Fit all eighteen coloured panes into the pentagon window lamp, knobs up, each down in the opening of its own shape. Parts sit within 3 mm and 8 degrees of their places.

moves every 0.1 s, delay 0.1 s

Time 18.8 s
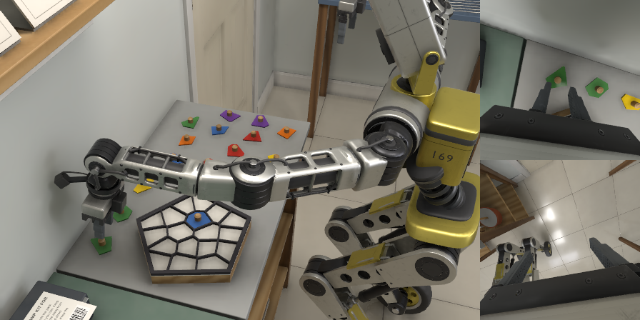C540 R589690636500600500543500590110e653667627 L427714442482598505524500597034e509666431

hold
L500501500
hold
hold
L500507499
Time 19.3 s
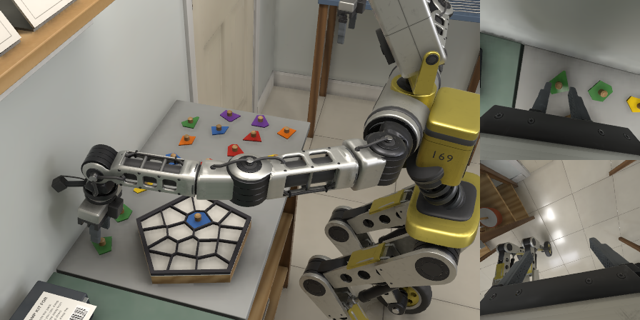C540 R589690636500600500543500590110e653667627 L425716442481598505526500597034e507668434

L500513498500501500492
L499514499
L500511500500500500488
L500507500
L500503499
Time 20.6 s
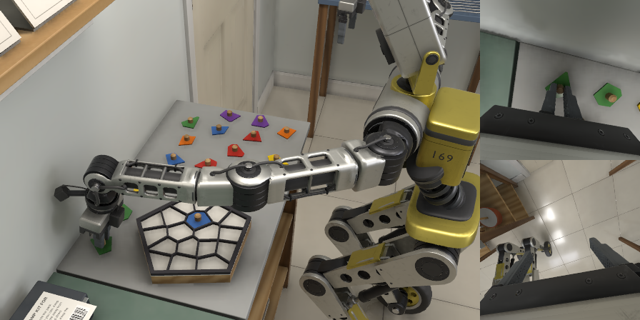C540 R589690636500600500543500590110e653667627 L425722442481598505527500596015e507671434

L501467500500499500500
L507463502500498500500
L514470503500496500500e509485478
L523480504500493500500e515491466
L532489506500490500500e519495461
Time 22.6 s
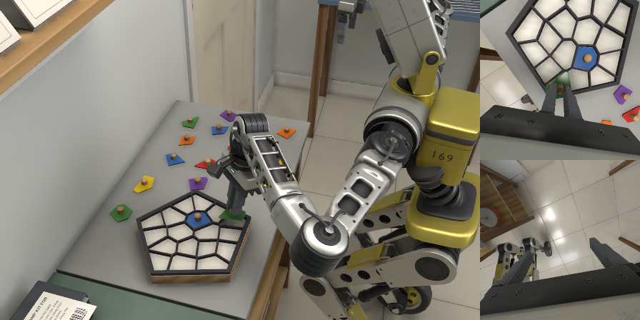C540 R589690636500600500543500590110e653667627 L500709453483598490449500586015e538670395

hold
hold
hold
L500506500
L500512500
L500513500
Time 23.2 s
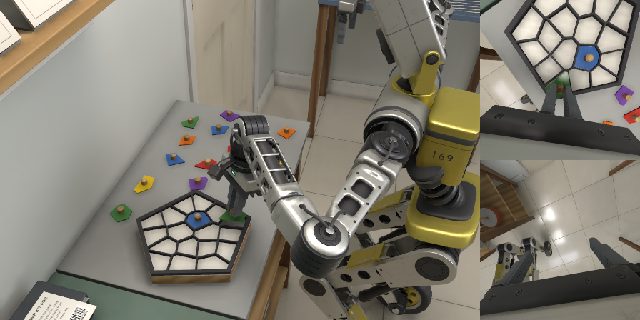C540 R589690636500600500543500590110e653667627 L500711453483598490449500586015e538670394

L500510500
L500506500
R500500500
hold
hold
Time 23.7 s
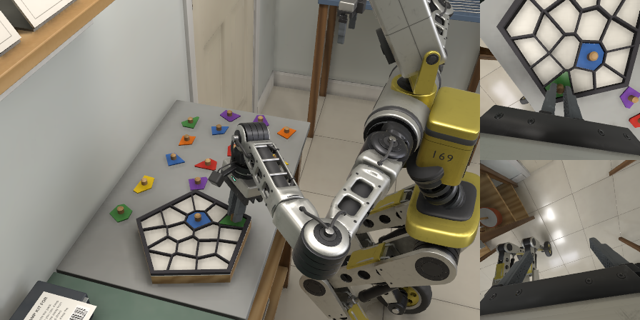C540 R589690636500600500543500590110e654667627 L500714454483598490450500586015e539671394

L500493500
L500486500
L500488500
hold
L500499500
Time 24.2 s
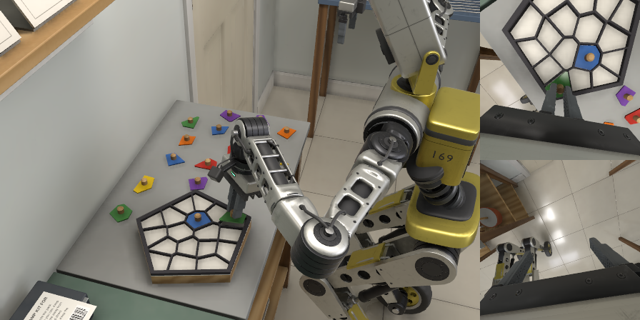C540 R589690636500600500543500590110e654667627 L500711453483598490449500586015e538670394

hold
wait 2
L500504500502500498500
L500509500503500497500
L500511499
L500510500
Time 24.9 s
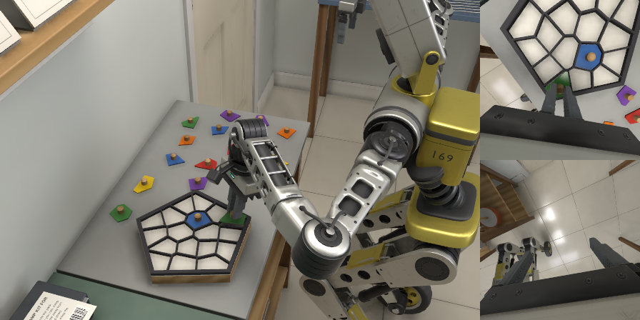C540 R589690636500600500543500590110e653667627 L500712454486599492450499586015e539671394

hold
L500501500
hold
hold
L500500500500500500510
hold
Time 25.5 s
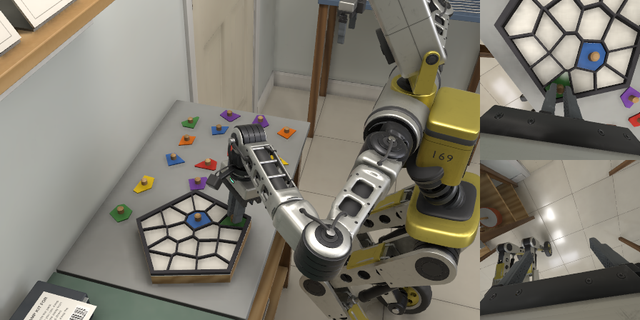C540 R589690636500600500543500590110e654667627 L500715453486599492449499586015e539671394

hold
hold
L500495500
L500486500
L496482501500502500509
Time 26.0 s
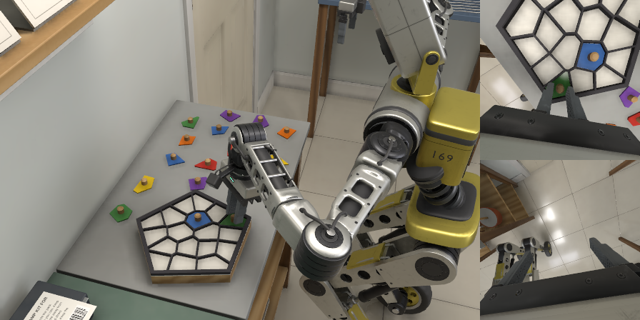C540 R589690636500600500543500590110e654667627 L500714453486599492449499586025e539671394

L489485502499504500500
L477491504499507499500
L464496507500512500500e484493513
L452499510500516501500e479490518
L444500511500518501500
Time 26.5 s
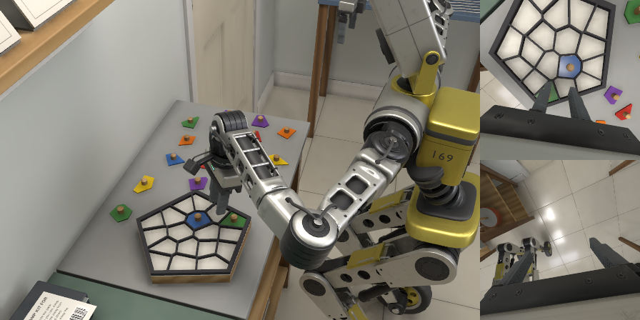C540 R589690636500600500543500590110e654667627 L488708456485599494463500593034e534669398

L439501512500520501500
L438501513500521502500
L438500514500520502500
L438500514499520502500e473494539
L441504513500520502500e476495541
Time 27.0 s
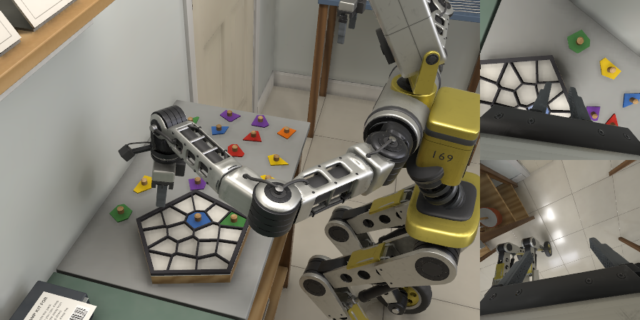C540 R589690636500600500543500590110e654667627 L458708462483599500495500600034e519665413

L447512511500518502500e480499541
L459518509500513502500
L472519507500509502500
L484515503500505502500
L493508501500502501500
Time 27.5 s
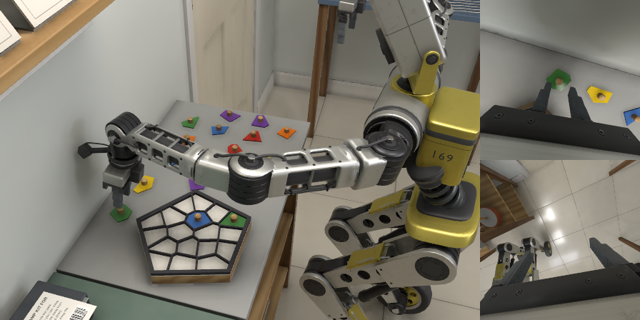C540 R589690636500600500543500590110e654667627 L432715467482598505525500597034e508665433

L498503500
hold
hold
L500507500
L500513499500500500492
L500514499
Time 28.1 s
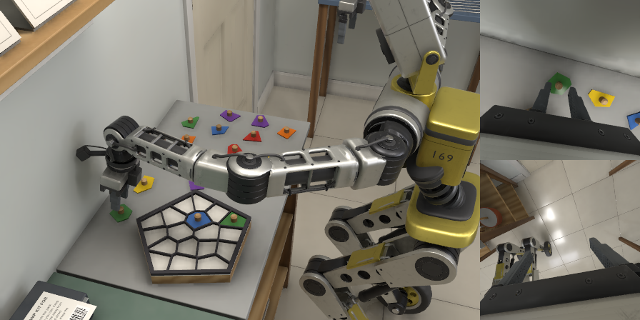C540 R589690636500600500543500590110e654667627 L431716467481598505525500597034e507667435

L500512500500500500496
L500507500
L500503500
hold
L500500500500500500478
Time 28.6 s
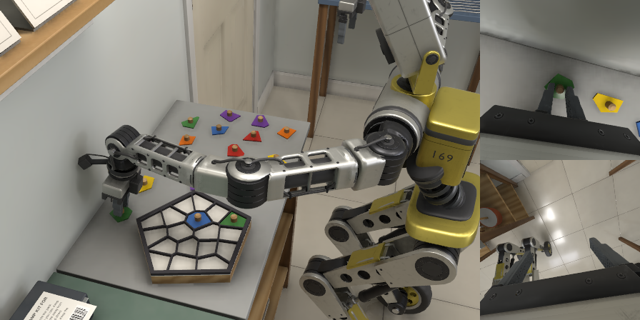C540 R589690636500600500543500590110e654667627 L431722467481598505525500597022e507669435

hold
L500500500
hold
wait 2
L500483500
L500467500500501500500
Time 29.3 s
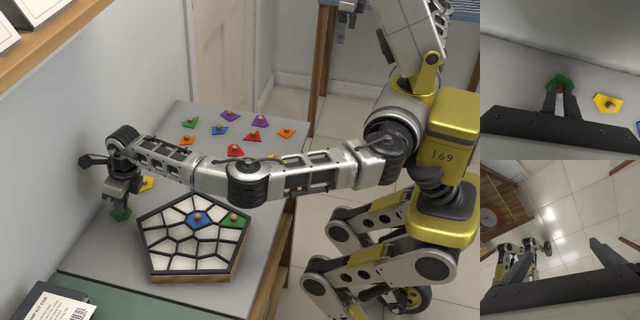C540 R589690636500600500543500590110e654667627 L431722467482598505525500597014e507669435

L504463498500506500500
L509470495500513500500
L516479490500523500500
L524488486500533500500e514496468
L530495482500541500500
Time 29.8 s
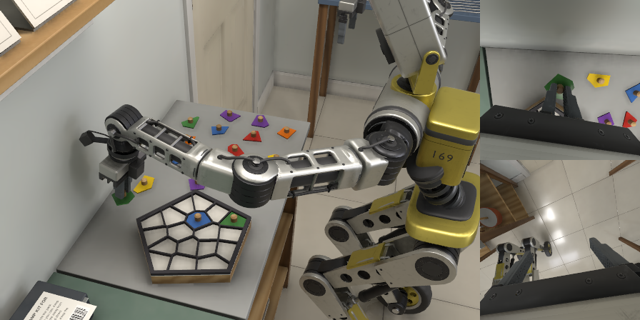C540 R589690636500600500543500590110e654667627 L437706464483598510550500586014e509664430

L533499480500547499500
L534500480500549499500
L535501480500549500500
L535501480500549500500
L534500480499549499500
